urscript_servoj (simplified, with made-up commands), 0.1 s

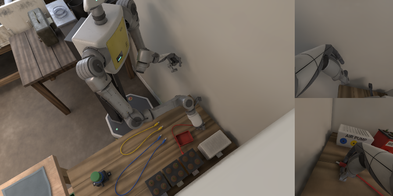R joints 29 17 -49 78 -9 -78 115, 690 -146 854, 27 20 -94, 60 -80 0, 8, tips 17 33 122, 18 68 124, 7 47 80, -11 43 71. L joints 12 1 -59 130 -58 -112 118, 464 56 1145, 77 -28 -57, -34 -94 0, 13, tips 16 -30 122, 18 -71 123, 7 -47 80, -11 -43 71. Torso joints 882. Base. Camera 580 -657 2023, -23 45 -86, 94 32 -9
right: servoj([0.5067, 0.2979, -0.8508, 1.3621, -0.1509, -1.3544, 2.0021])
right: rq_move(236)
right: set_thumb([0.017, 0.033, 0.122])
right: set_index([0.018, 0.068, 0.124])
right: set_middle([0.007, 0.047, 0.080])
right: set_ring([-0.011, 0.043, 0.071])
left: servoj([0.2095, 0.0105, -1.0298, 2.2618, -1.0156, -1.9464, 2.0564])
left: rq_move(223)
left: set_thumb([0.016, -0.030, 0.122])
left: set_index([0.018, -0.071, 0.123])
left: set_middle([0.007, -0.047, 0.080])
left: set_ring([-0.011, -0.043, 0.071])
set_torso([0.882])
set_base([0.000, 0.000, 0.0000])

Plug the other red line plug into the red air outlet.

right: servoj([0.5074, 0.2955, -0.8518, 1.3549, -0.1519, -1.3500, 2.0040])
right: rq_move(235)
right: set_thumb([0.016, 0.033, 0.122])
right: set_middle([0.007, 0.047, 0.079])
left: rq_move(224)
set_base([0.000, 0.000, 0.0003])
